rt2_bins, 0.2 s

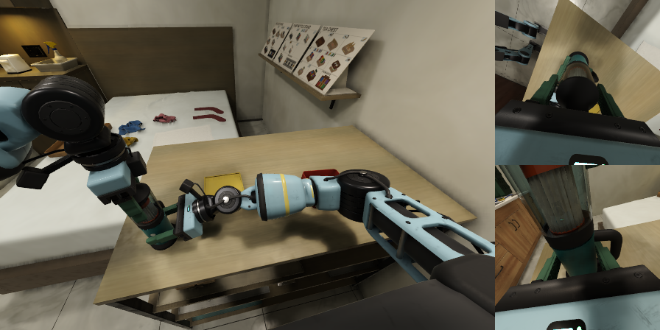R 450 172 57, -1 96 -27, 100 1 -1, 61. L 450 167 168, -1 0 -100, 96 28 -1, 71. Base. Camera 191 -18 468, 72 -16 -67, -22 -98 0

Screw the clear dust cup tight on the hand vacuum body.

0 128 128 128 128 128 128 146 128 128 128 128 128 127 144 128 128 128
